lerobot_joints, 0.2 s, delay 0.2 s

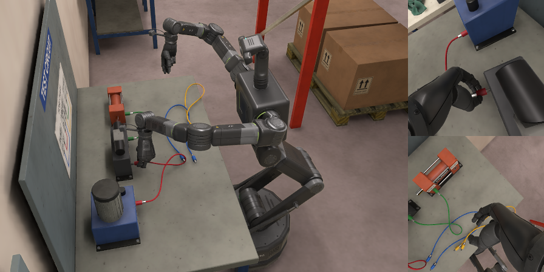R joints 137 76 -102 104 -71 105 -65, 391 -353 1113, 3 69 -73, 19 -72 -67, 32, tips 15 23 124, 24 70 126, 6 70 126, -10 41 66, -21 39 59. L joints 105 7 -111 64 -90 89 -25, 601 65 905, 23 -29 -93, 7 -95 31, 11, tips 15 -32 124, 23 -58 125, 7 -57 125, -11 -43 56, -22 -42 50. Torso joints 247. Base. Camera 618 1408 2264, -17 -72 -67, -97 22 1
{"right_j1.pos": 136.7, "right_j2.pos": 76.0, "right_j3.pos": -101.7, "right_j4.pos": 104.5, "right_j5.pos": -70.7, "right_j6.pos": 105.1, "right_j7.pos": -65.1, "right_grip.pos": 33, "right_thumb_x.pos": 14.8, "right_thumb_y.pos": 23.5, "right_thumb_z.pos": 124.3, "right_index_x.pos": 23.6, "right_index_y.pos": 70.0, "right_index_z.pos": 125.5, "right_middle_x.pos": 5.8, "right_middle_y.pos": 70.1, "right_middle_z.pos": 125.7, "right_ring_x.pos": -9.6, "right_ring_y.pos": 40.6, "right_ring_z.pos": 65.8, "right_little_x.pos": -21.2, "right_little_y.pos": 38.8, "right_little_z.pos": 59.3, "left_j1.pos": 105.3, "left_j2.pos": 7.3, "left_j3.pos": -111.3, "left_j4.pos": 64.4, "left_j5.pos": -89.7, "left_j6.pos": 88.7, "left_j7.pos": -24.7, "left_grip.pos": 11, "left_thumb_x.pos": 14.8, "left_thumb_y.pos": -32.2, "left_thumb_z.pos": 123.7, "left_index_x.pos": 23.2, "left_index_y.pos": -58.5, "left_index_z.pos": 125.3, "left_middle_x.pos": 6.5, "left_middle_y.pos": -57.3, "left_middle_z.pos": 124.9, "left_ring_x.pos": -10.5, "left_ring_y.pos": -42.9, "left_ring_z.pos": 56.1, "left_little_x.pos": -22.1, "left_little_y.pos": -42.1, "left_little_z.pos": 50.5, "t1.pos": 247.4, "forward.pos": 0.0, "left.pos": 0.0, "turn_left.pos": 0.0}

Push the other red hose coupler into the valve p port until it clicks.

{"right_j1.pos": 136.8, "right_j2.pos": 76.0, "right_j3.pos": -101.6, "right_j4.pos": 104.6, "right_j5.pos": -70.7, "right_j6.pos": 105.1, "right_j7.pos": -65.0, "right_grip.pos": 33, "right_thumb_x.pos": 15.0, "right_thumb_y.pos": 22.7, "right_thumb_z.pos": 124.1, "right_index_x.pos": 23.1, "right_index_y.pos": 70.0, "right_index_z.pos": 125.5, "right_middle_x.pos": 5.3, "right_middle_y.pos": 69.8, "right_middle_z.pos": 125.7, "right_ring_x.pos": -9.6, "right_ring_y.pos": 40.6, "right_ring_z.pos": 65.9, "right_little_x.pos": -21.0, "right_little_y.pos": 38.9, "right_little_z.pos": 58.9, "left_j1.pos": 106.0, "left_j2.pos": 8.8, "left_j3.pos": -111.2, "left_j4.pos": 68.6, "left_j5.pos": -89.9, "left_j6.pos": 88.7, "left_j7.pos": -22.0, "left_grip.pos": 0, "left_thumb_x.pos": 19.9, "left_thumb_y.pos": -52.7, "left_thumb_z.pos": 115.9, "left_index_x.pos": 21.5, "left_index_y.pos": -48.3, "left_index_z.pos": 121.4, "left_middle_x.pos": 5.8, "left_middle_y.pos": -47.3, "left_middle_z.pos": 120.2, "left_ring_x.pos": -10.7, "left_ring_y.pos": -43.1, "left_ring_z.pos": 56.1, "left_little_x.pos": -21.7, "left_little_y.pos": -42.1, "left_little_z.pos": 50.3, "t1.pos": 247.4, "forward.pos": 0.2, "left.pos": 0.0, "turn_left.pos": 0.0}
